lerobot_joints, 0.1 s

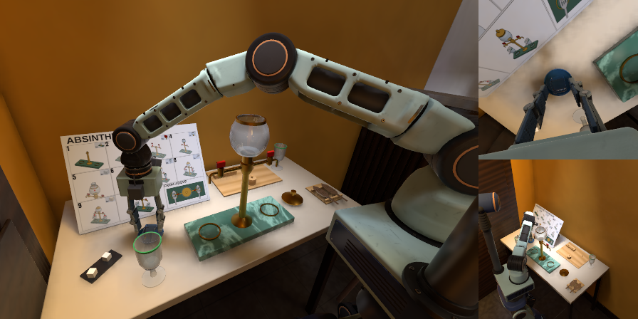R joints -48 69 22 60 -26 55 83, 367 549 53, 1 -1 -100, -20 -98 0, 52. Torso joints 392. Base. Camera -164 459 535, 84 -28 -46, -29 -96 6
{"j1.pos": -47.9, "j2.pos": 68.8, "j3.pos": 22.0, "j4.pos": 60.2, "j5.pos": -25.7, "j6.pos": 55.4, "j7.pos": 83.2, "grip.pos": 38, "t1.pos": 391.6, "forward.pos": 0.0, "left.pos": 0.0, "turn_left.pos": 0.0}

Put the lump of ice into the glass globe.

{"j1.pos": -48.0, "j2.pos": 68.8, "j3.pos": 22.0, "j4.pos": 60.2, "j5.pos": -25.7, "j6.pos": 55.4, "j7.pos": 83.2, "grip.pos": 16, "t1.pos": 391.6, "forward.pos": 0.0, "left.pos": 0.0, "turn_left.pos": 0.0}
